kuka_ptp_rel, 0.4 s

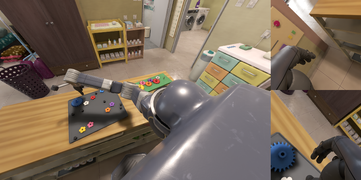R joints 16 64 -57 62 25 -77 44, 678 -135 911, 0 -1 -100, 98 -19 0, 34, tips 15 22 124, 24 71 125, 6 71 125, -10 41 66, -22 39 59. L joints 106 4 -61 127 12 -92 -10, 332 411 875, 0 0 -100, -87 -50 0, 96, tips 15 12 123, 21 -106 124, 4 -106 125, -13 -107 122, -28 -104 102. Torso joints 561. Base. Head -50 48. Camera 85 -60 1421, 43 -51 -74, -76 -65 0

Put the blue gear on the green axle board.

R: PTP_REL {A1 -10.88, A2 1.76, A3 0.48, A4 -16.64, A5 1.50, A6 11.52, A7 -3.04}
R: GRIP(33.9)
L: PTP_REL {A1 0.03, A2 -0.09, A3 -0.01, A4 0.08, A5 -0.05, A6 -0.03, A7 -0.06}
